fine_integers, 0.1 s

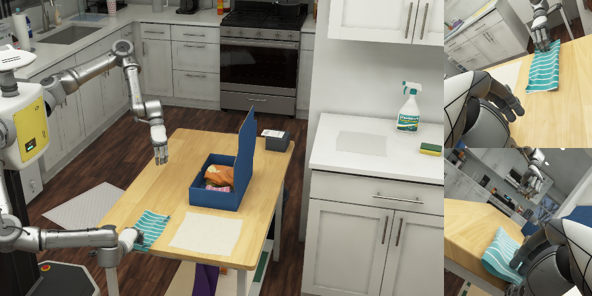R 602 -189 4, 6 56 -83, 9 82 56, 21, tips 16 34 134, 25 72 136, 7 70 136, -11 66 131. L 577 215 172, 0 0 -100, -50 87 0, 44, tips 14 -21 134, 25 -81 135, 7 -81 135, -11 -81 131. Base. Camera 1273 -1701 1245, -18 87 -45, 98 21 0
60167,-18938,446,1590,29697,9154,2094,1581,3383,13402,2475,7151,13565,684,7044,13564,-1110,6639,13143,57656,21504,17249,8080,-30351,50,4358,1373,-2099,13391,2454,-8063,13504,671,-8092,13524,-1125,-8121,13134,0,0,0

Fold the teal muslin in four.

60170,-18948,407,1591,29699,9136,1240,1628,4167,13204,2424,6487,13414,676,7066,13466,-1110,6542,13143,57651,21522,17241,8080,-30350,55,4375,1415,-2073,13395,2452,-8068,13501,668,-8114,13519,-1122,-8160,13130,-2,-23,0
